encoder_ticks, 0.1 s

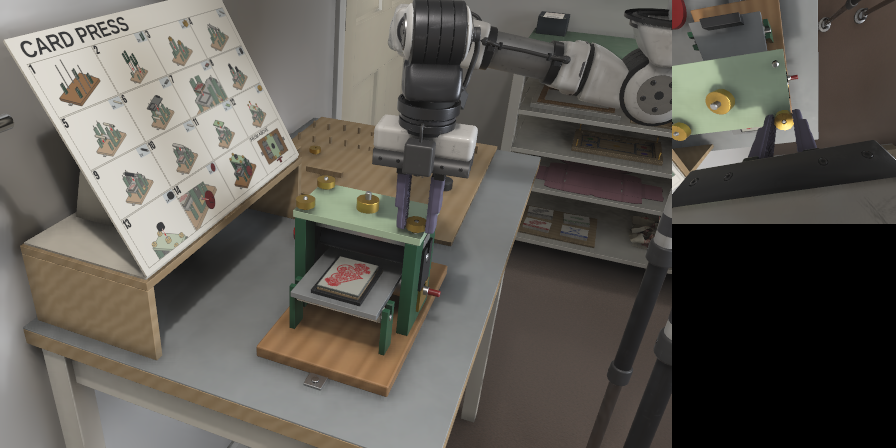R joints -8 98 -77 100 -80 101 -164, 500 425 187, 0 0 -100, -100 -7 0, 24. Torso joints 618. Base. Camera 357 1095 550, 30 -82 -48, -93 -37 4
1960,3158,1171,3188,1140,3200,178,24,618,0,0,2048

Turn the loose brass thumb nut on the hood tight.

1963,3170,1161,3188,1150,3187,375,12,618,0,0,2048
